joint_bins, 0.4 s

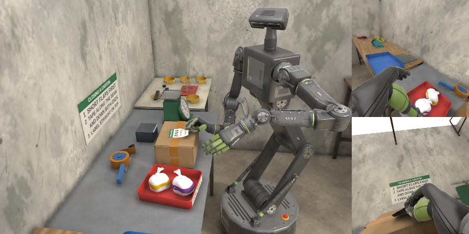R joints 12 3 -60 82 -93 -81 144, 486 -13 161, 97 11 -20, 22 -71 67, 0, tips 15 44 123, 23 51 125, 5 57 125, -10 43 56, -22 41 51. L joints -3 77 0 116 51 -35 87, 514 365 301, 48 -57 -67, -82 -56 -11, 96, tips 15 13 123, 22 -106 124, 4 -106 125, -13 -107 122, -28 -105 102. Torso joints 471. Base. Camera 955 1336 959, -25 -86 -45, -95 31 -5

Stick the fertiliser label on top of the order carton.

128 128 128 129 128 128 127 0 128 128 128 128 128 128 128 128 128 128 128 128 128 128 128 193 89 67 98 157 122 39 255 128 128 128 128 128 128 128 128 128 128 128 128 128 128 128 127 128 128 128
